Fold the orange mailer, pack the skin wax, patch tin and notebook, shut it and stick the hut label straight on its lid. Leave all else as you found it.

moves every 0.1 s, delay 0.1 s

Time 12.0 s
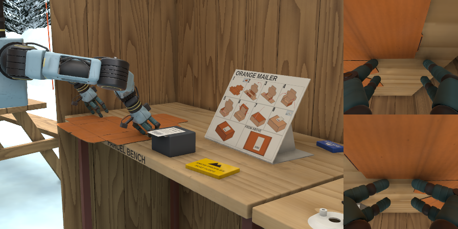C512 R477605664544585530444500583033t519475609i519524609m481525609r481475610e453534575 L406601763544584530444500583081t518549631i519451631m481452631r481548631e309534737

Lt502500500
Rt500500501i500504502 Li500501501
R497503498i500504503 L496503499
R493502498 L493502498
R492502498t500499501 L492502498
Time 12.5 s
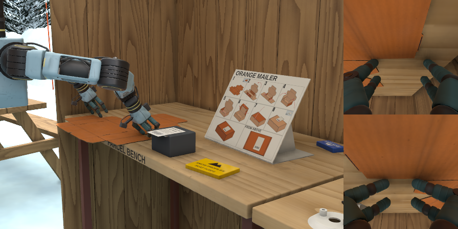C512 R477605664544585530444500583033t519475610i519525609m481525609r481475610e453534574 L406600762544585530444500583081t519549631i519451631m481452631r481548631e308534737

R493502498i500504502 L493502498
hold
Li500501500
hold
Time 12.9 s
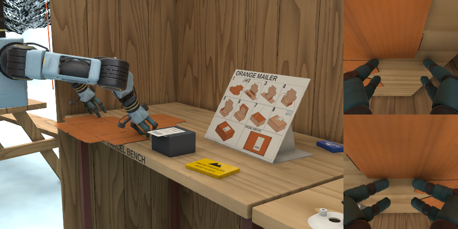C512 R475605663544585530444500583034t519475610i519525610m481525609r481475610e453534574 L404600762544585530444500583081t519549631i519452631m481452631r481548631e306534737

Lt500500501
R499500499 L498500500
R498488499 L499488499
R495476500499498499500 L500475495499500501500
R477471501494488496500i500501500 L506470479496500505500i500500499e509490502
R455475501489477494500t500501499i500499499 L512475458492500511500t499500499i500499500e527489504
